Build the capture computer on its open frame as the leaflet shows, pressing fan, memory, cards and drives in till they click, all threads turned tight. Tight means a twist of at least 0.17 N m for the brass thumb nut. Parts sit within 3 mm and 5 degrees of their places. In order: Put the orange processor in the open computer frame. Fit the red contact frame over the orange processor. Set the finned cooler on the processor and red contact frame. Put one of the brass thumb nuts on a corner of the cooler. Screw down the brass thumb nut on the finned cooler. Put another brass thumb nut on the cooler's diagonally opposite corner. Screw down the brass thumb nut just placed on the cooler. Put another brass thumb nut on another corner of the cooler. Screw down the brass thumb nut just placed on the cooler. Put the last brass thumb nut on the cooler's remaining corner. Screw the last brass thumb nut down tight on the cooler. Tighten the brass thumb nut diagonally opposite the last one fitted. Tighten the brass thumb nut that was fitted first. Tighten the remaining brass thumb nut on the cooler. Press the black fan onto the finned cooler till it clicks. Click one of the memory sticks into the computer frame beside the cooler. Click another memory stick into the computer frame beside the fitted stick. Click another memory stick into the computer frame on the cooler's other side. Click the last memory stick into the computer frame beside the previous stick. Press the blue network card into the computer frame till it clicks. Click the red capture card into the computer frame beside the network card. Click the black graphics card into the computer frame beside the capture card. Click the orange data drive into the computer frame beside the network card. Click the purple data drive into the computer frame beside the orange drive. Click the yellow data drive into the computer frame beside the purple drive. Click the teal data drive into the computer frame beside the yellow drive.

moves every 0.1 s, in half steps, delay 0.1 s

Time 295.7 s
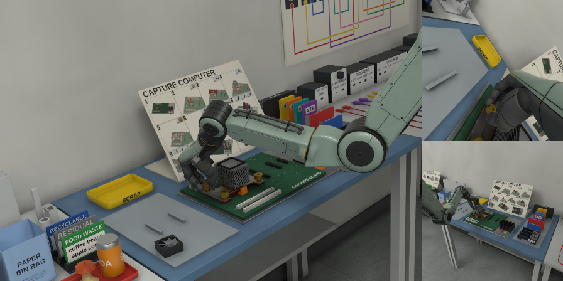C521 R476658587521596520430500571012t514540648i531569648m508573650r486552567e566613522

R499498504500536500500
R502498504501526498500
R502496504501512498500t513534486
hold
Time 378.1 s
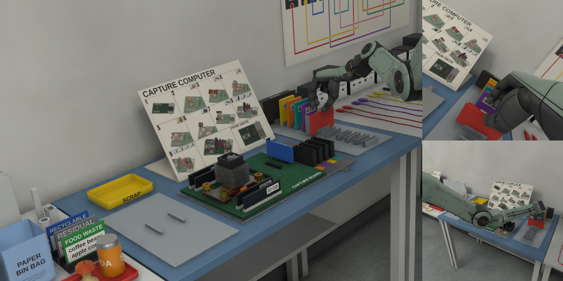C521 R573645690471594517440468574023t519535648i531577650m508577649r487548580e614597575

R500528500
R501514498
hold
hold
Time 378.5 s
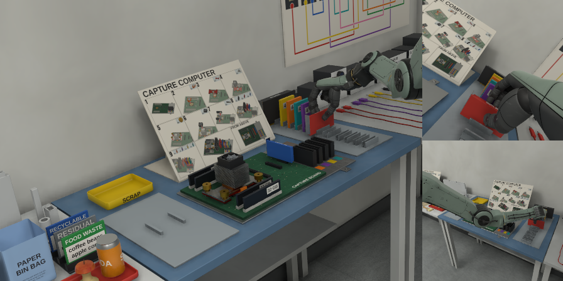C521 R573651690471594517440468573023t519535648i531577650m508577649r487548580e615596576

Rt500501500i500497499m500499500
Rt500504500i500494499m500496500
Ri500495500
Rt500504500i500496500m500496500
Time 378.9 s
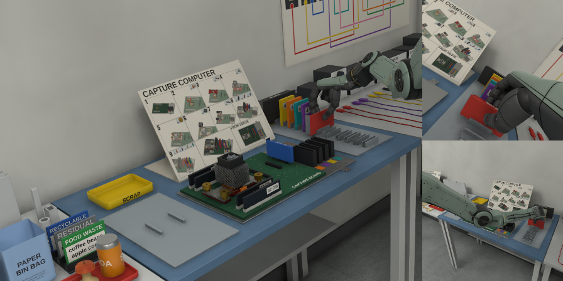C521 R573651690471594517440468573019t520536648i531574650m508576649r487548580e615596576

Rt500499500i500501500m500496500
Rm500496500
Rt500501500i500499500m500501500
Rt501508498i500496499m500499499r500500499
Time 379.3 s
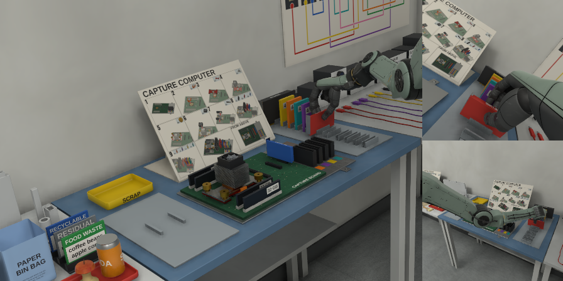C521 R573651690471594518440468573016t519537649i531573650m508571650r487548580e615596576

Rt501514497i499493499m500497498r500500496
Rt501516496i499493498m500493497
Rt501514496r500500496
Rt501514496i499491497m500492497r500500497
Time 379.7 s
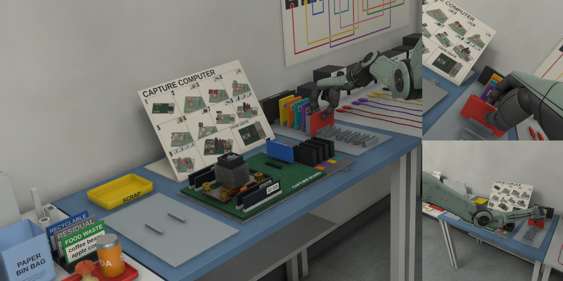C521 R573651690471594517440468573012t520540648i531572650m508572649r487548576e615596576

Rr500500497
Rr500501497
Rm499493497r500501497
R497498500
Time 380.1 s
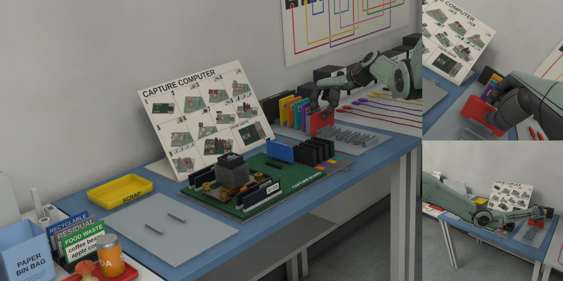C521 R573651690471594517440468573012t520540649i531571650m509571649r487549572e615596576

R497482500495502496500r500501497
R496466499491504492500
R487464487492508494500
R479476472495516496500i498493498r500501498
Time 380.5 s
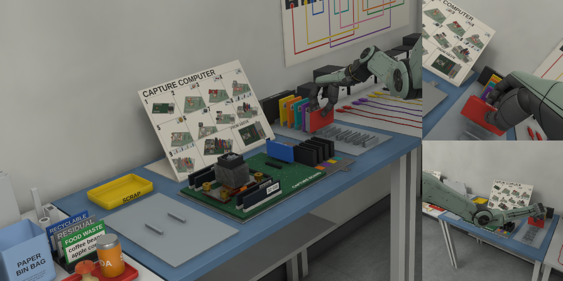C521 R573648689474595514440472575012t519540649i531571650m508571649r487550569e614596576

R472484461498524499500
R468484458500528500500
R464484452500532500500
R463482448500534500500
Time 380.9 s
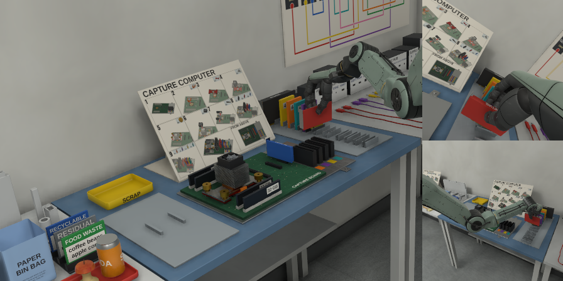C521 R567643682478596516453475584012t519540649i530571650m508571649r487551567e609606565

R461482444499536502500
R459482446499538502500
R458482444498536499500
R458482444498536499500
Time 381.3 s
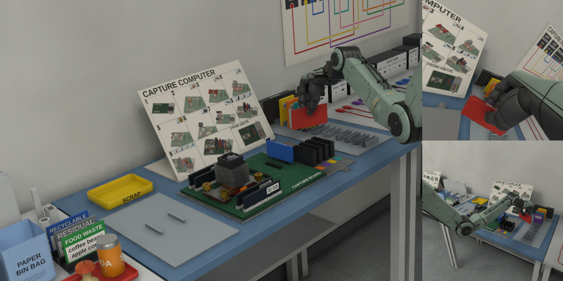C521 R559639670482596522478474594012t519540649i530571650m508570649r487551567e603615550

R459482446500536500500
R458484447498536499500
R458482447498536499500
R458482444498538499500
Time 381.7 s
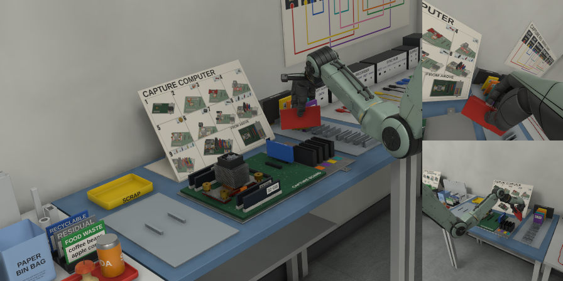C521 R551635658488596526505474597012t519540649i530571650m508570649r487551567e596618542

R458484444498538499500
R457484446498536499500
R457484446497536500500
R458482447497536500500
